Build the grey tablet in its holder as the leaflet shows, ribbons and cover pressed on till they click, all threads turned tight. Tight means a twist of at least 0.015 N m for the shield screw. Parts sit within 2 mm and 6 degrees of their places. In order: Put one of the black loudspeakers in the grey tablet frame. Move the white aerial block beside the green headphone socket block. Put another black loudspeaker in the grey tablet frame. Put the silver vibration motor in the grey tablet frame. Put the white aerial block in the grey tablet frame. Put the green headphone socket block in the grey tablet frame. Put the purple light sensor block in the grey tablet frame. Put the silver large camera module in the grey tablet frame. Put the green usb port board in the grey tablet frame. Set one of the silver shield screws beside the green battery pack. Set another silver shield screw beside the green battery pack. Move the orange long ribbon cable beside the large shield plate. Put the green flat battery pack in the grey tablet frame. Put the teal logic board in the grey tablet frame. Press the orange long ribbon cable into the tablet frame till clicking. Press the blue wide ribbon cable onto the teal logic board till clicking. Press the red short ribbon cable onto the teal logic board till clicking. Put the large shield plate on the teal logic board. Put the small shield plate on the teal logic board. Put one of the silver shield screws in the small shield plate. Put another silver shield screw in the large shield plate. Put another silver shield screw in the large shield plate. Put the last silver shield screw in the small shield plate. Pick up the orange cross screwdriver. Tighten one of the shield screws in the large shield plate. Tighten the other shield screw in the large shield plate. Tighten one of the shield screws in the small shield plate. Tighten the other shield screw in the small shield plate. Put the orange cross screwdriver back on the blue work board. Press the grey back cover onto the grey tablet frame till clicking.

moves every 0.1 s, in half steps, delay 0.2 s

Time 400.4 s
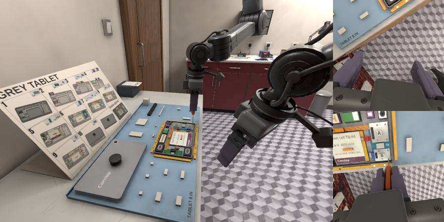C528 R524578396500600500513500599016e591500446 L537571323484596523582500557093e614470279

R500504500500540500500
R500504498500562500500
R500504498500578500500e515498446
R500504498500586502500
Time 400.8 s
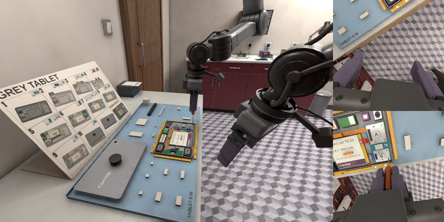C528 R524578396500600500528500596016e592500444 L537571323484596523582500557093e614470279

R500502498500588500500
R500502498498588500500
R500502498500590502500
R502502500500590502500
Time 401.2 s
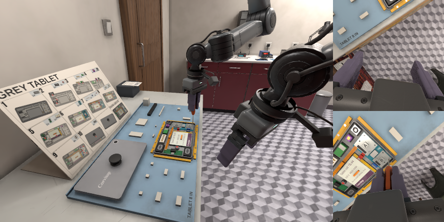C528 R523578396500600500579500562016e594500433 L537571323484596523582500557093e614470279

R500500500500586500500e507488449
R500500500502574500500e497498484
R498500502502558500500e497498492
R500500500500532500500
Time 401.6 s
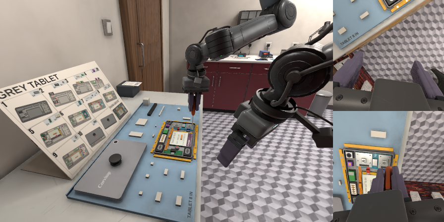C528 R524579396500600499600500499016e598496417 L537571323484596523582500557093e614470279

hold
hold
R500500500500500500500
R500500500500504500500
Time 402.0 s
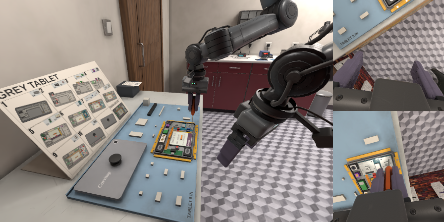C528 R524579396500600500596500471016e598496416 L537571323484596523582500557093e614470279

R500500500500518500500e499504508
R500500500500536500500e497506516
R498502500500548500500e498502504
R500502498500550500500e500500500
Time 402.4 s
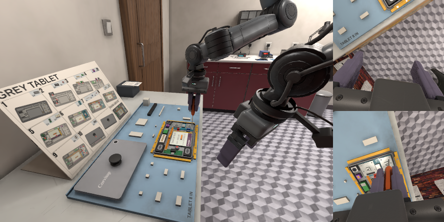C528 R524579396500600500592500462016e598496416 L537571323484596523582500557093e614470279

R500500498500530500500
R500500502500510500500
hold
hold
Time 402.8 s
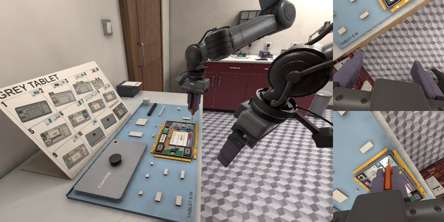C528 R523579396500600500578500438016e597496417 L537571323484596523582500557093e614470279

R500494500500480500508
R500488500500456500500e491514551
R500490500500424500500e485518578
R500496500500398500500e482516588
